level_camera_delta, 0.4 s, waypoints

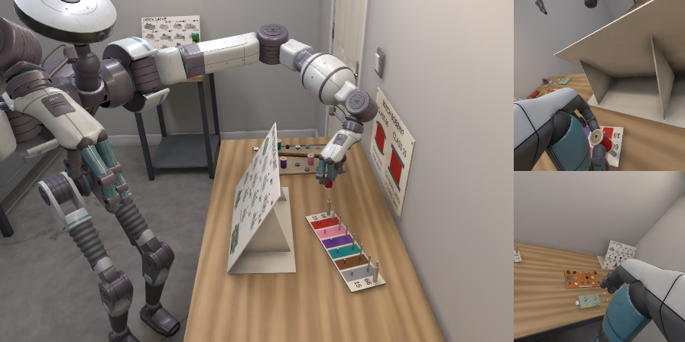R -295 374 576, 0 100 0, 77 0 -64, 119, tips 21 -14 152, 30 130 154, 6 130 155. L 203 721 1071, -4 100 -4, 63 6 78, 10, tips 24 -36 133, 27 -78 135, 9 -55 79. Base. Camera 1643, -2 53 85, 100 4 0

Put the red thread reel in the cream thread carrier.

R500500500500500500500 L509511439500515500490t500496499i500503498m500501501 B500500500
